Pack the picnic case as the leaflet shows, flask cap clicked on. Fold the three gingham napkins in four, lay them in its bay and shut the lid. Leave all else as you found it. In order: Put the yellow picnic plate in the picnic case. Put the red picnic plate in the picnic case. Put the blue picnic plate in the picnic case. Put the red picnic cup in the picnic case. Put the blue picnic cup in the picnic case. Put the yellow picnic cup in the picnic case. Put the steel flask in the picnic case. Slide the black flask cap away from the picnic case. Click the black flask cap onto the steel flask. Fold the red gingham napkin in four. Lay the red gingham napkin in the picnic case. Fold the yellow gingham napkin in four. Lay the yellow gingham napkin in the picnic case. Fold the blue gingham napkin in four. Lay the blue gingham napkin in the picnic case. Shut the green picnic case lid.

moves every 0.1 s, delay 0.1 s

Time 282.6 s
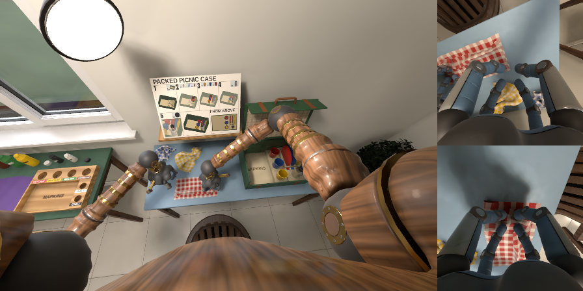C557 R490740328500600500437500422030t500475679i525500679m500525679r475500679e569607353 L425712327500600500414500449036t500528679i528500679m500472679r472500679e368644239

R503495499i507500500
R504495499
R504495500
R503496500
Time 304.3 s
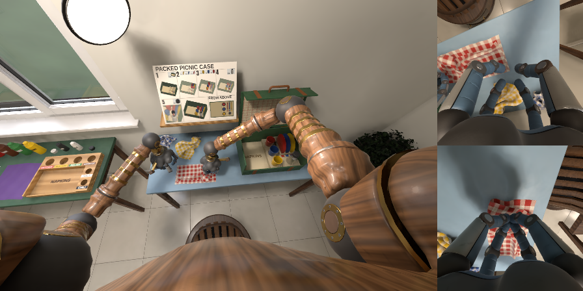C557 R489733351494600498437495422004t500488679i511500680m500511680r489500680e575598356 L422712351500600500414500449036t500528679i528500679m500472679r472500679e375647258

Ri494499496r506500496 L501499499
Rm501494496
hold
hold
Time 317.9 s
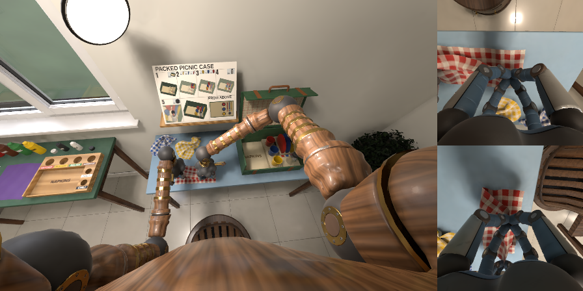C557 R483729342500600500437500422007t500486675i511498673m499513674r488500674e567598357 L436729342500600500436500423005t500513674i511502673m499489673r490499672e440671239

hold
Le505500503
hold
hold
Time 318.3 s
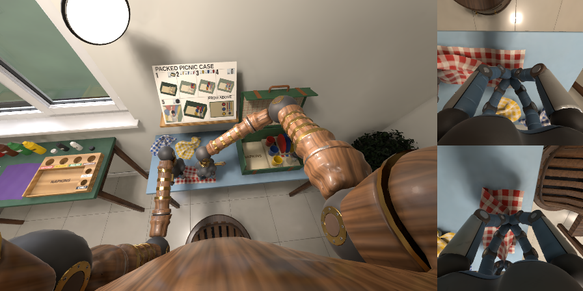C557 R483729342500600500437500422007t500486675i511498673m499513674r488500674e567598357 L436729342500600500436500423005t500513674i511502673m499489673r490499672e441671239

hold
Le505500503
hold
hold
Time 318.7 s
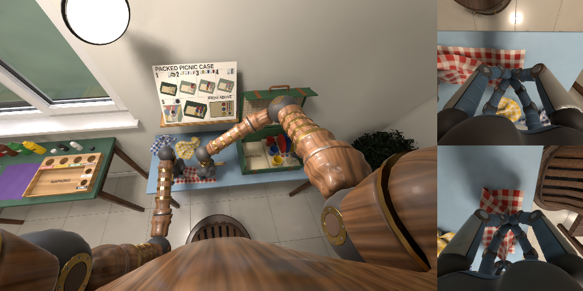C557 R483729342500600500437500422007t500486675i511498673m499513674r488500674e567598357 L436729342500600500436500423005t500513674i511502673m499489673r490499672e442671239

hold
Le504499503
hold
hold
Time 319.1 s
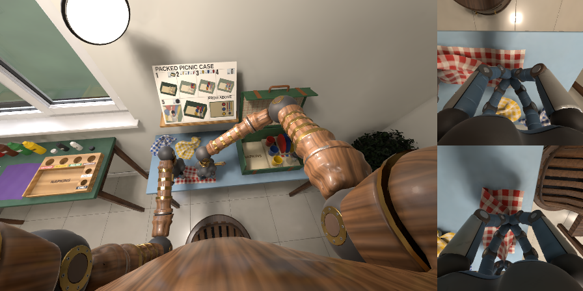C557 R483729342500600500437500422007t500486675i511498673m499513674r488500674e567598357 L436729342500600500436500423005t500513674i511502673m499489673r490499672e444671239

Le504500503
hold
hold
Le503500503
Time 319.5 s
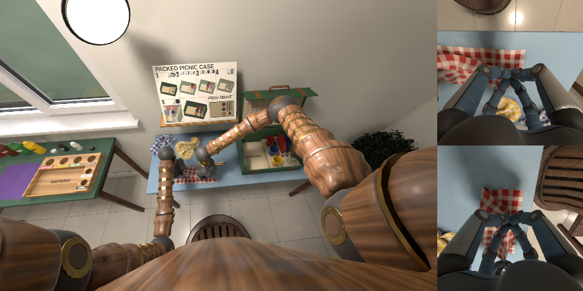C557 R483729342500600500437500422007t500486675i510498673m499513674r488500674e567598357 L436729342500600500437500423005t500513674i511502673m499489673r490499672e446671239

hold
R501497500 L499497499
R501493500501501500500 L500493500501500499500
R501489501 L500489500502500499500
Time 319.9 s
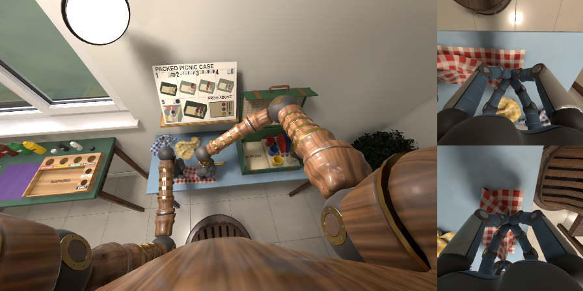C557 R483728342500600500437500422007t500486675i510498673m499513674r488500674e567598357 L436728342500600500437500423005t500513674i511502673m499489673r490499672e447671239

R500486501501501500500 L500486500502501500500
R501482502501502500500 L499482501503502500500
R502479503501502500500 L498478502504502499500
R502475504502502500500 L498475502504501498500
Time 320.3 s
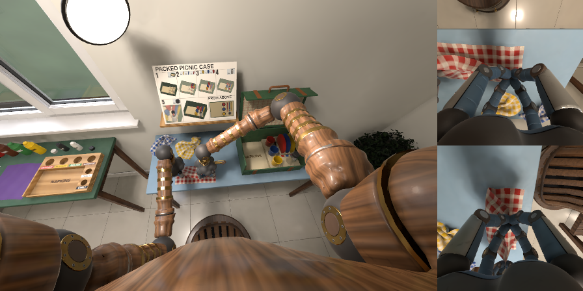C557 R484722343500600502435501424007t500486675i510498673m499513674r488500674e569594358 L436722343501600503435503424005t500513674i511502673m499489673r490499672e447671239

R501472503502503500500e503481505 L498472502504501499500
R501471504502503500500 L497470502504502499500
R501471504501502500500 L497470503505502498500
R501471502501504500500 L498471504505503499500
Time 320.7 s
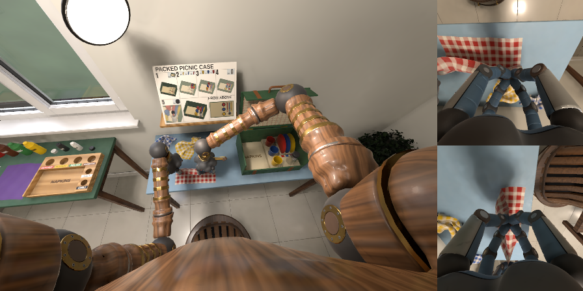C557 R484712345499600504433503426007t500486675i510498673m499513674r488500674e572587360 L435712344502600509434508425005t500513674i511502673m499489673r490499672e447671239

R502471499501505501500 L500472505506505499500
R502472498500506502500 L500472505506507499500
R502473497500506502500e510487501 L499473506506507500500
R502473497500506502500e509486501 L499473507506506500500
